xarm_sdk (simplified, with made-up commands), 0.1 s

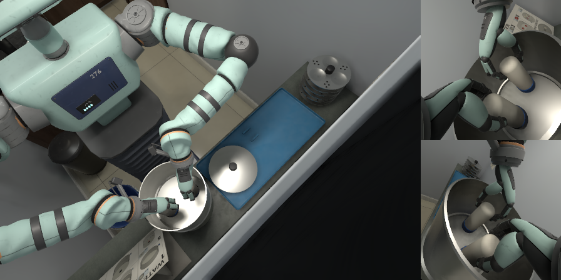R 425 -79 259, -1 0 -100, 61 79 -1, 40, tips 12 13 104, 19 65 105, 4 66 105. L 432 15 261, 0 1 -100, -85 52 1, 40, tips 15 -12 105, 18 -65 105, 3 -64 105. Base. Camera 611 15 989, -31 20 -93, 68 73 -7
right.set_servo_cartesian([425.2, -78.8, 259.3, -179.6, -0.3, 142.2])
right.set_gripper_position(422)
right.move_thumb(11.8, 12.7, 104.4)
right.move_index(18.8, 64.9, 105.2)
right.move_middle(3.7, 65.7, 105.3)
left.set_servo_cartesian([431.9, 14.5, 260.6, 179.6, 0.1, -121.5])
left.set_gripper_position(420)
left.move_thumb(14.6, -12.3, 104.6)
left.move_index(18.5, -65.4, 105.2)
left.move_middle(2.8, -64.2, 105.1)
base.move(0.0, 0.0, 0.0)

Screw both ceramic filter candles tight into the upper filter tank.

right.set_servo_cartesian([426.6, -79.3, 258.9, -179.9, 0.0, 119.7])
right.set_gripper_position(266)
right.move_thumb(14.7, 33.6, 100.4)
right.move_index(17.8, 51.2, 102.4)
right.move_middle(4.0, 56.5, 103.3)
left.set_servo_cartesian([431.1, 15.0, 260.2, 179.6, 0.1, -144.0])
left.set_gripper_position(267)
left.move_thumb(14.0, -33.5, 100.4)
left.move_index(17.7, -51.2, 102.5)
left.move_middle(3.1, -55.8, 103.1)
base.move(-0.1, 0.1, 0.0)
